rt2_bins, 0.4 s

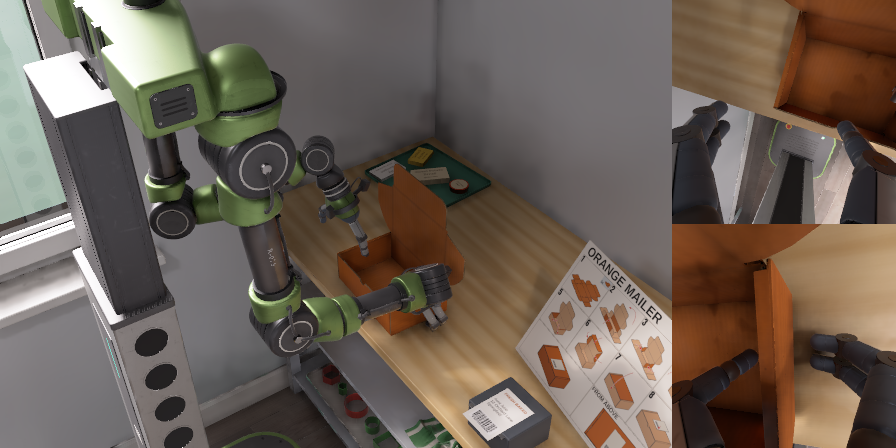R 502 -111 19, 29 17 -94, 4 -99 -17, 51, tips 0 -35 131, 12 33 132, -12 33 132. L 415 88 166, 17 26 -95, 17 -96 -23, 121, tips 0 70 145, 12 -68 147, -12 -68 147. Base. Camera -287 -1188 1296, 37 70 -60, 86 -51 -6

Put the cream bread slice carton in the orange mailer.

0 122 125 175 128 125 130 152 128 128 128 128 128 128 128 128 128 134 193 133 102 119 148 10 128 128 128 128 128 128 128 128 128 128 128 128
